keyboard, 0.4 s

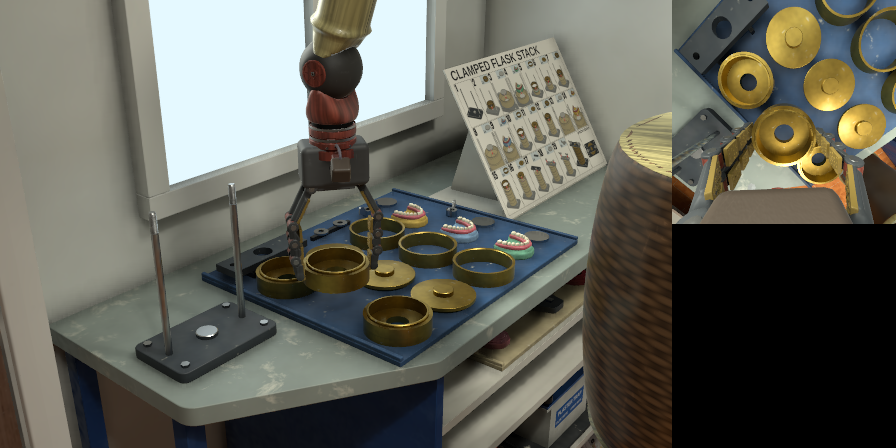R -13 486 1030, 0 100 0, 99 0 17, 93. Base. Camera 568, -1 38 92, 100 3 0

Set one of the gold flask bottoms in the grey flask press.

> a25 r90 s13 x10
